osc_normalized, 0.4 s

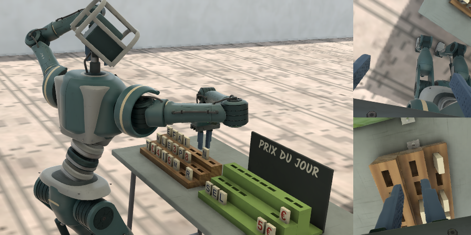R 372 -253 163, -1 0 -100, -95 30 1, 25. L 268 277 434, 1 0 -100, 0 -100 0, 110. Base. Camera -1053 -1325 846, 72 62 -31, 66 -75 4

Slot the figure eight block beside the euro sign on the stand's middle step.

[0.155, 0.504, -0.134, 0.000, 0.000, 0.000, 0.55, 0.000, 0.000, 0.000, 0.000, 0.000, 0.000, -1.00, 0.000, 0.000, 0.000]
